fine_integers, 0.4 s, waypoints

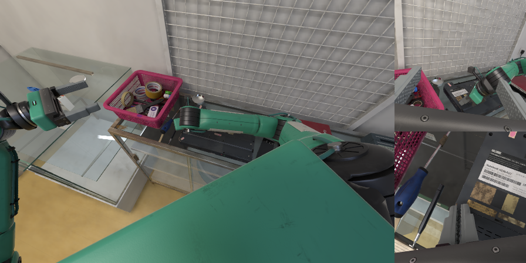R 548 -187 62, 51 -11 -85, -20 -98 0, 4. L 554 95 357, 19 -98 -7, -98 -20 0, 110. Camera 121 -33 643, 52 -26 -81, -45 -89 0
54783,-18736,6178,29559,-2983,8345,417,55371,9549,35661,14101,-11567,13134,11000

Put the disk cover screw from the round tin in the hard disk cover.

54830,-18747,5837,29553,-2985,8359,619,55354,9547,35668,14095,-11575,13143,11000
